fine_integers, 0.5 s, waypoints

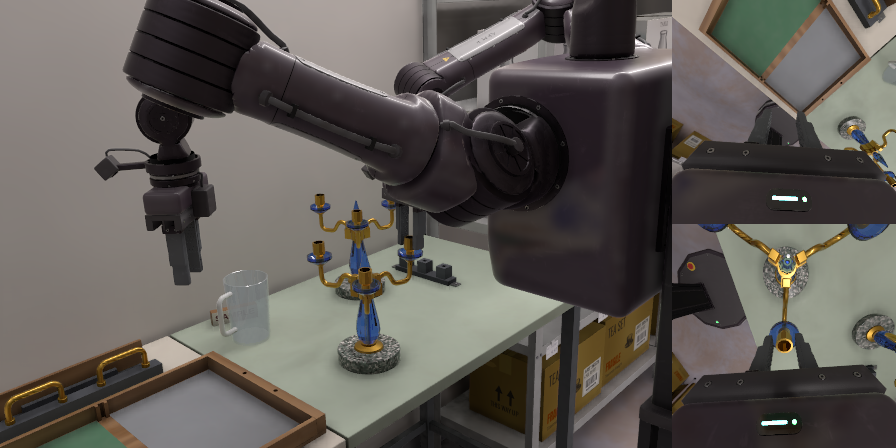R 462 -120 214, 1 4 -100, 99 -12 0, 31. L 436 359 311, 0 -1 -100, 61 -79 0, 35. Base. Camera -337 789 638, 71 -64 -30, -68 -73 -6
46229,-11950,21414,-23346,-20675,-444,3059,43613,35855,31132,29650,10165,-105,3539,0,0,0

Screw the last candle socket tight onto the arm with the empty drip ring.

46260,-12023,21362,-23448,-20565,-421,1499,43613,35862,31122,29655,10166,-91,3539,3,-2,3
